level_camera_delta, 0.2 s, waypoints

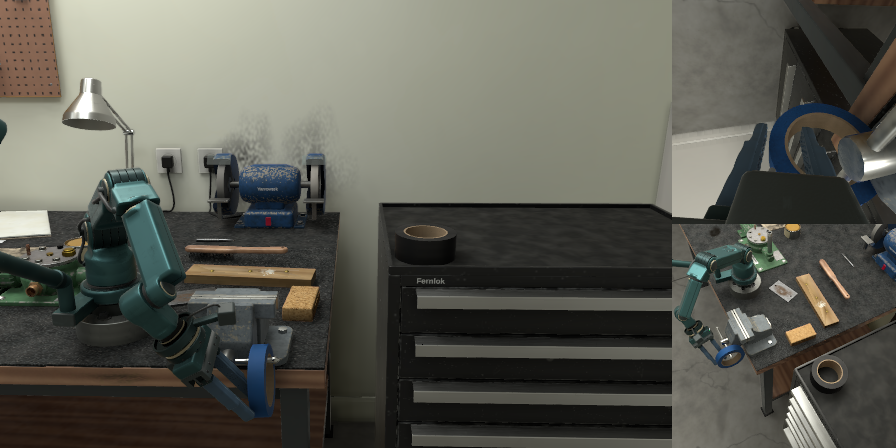R -137 508 774, 54 81 24, 0 -28 96, 33. Camera 511, 0 28 96, 100 0 0

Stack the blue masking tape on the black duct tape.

R507505502501500500500
